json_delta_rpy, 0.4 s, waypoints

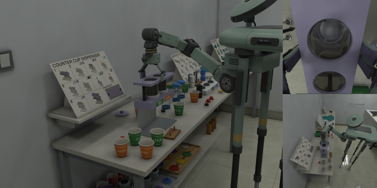R 532 318 295, -2 1 -100, 97 26 -2, 110. Base. Camera -552 1386 682, 71 -64 -29, -68 -73 -4

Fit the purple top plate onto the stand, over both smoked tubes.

{"arm": {"position": {"x": 2.6, "y": 5.8, "z": -2.0}, "rotation": {"roll": -0.6, "pitch": 0.1, "yaw": 0.0}, "grip": 0.75}}
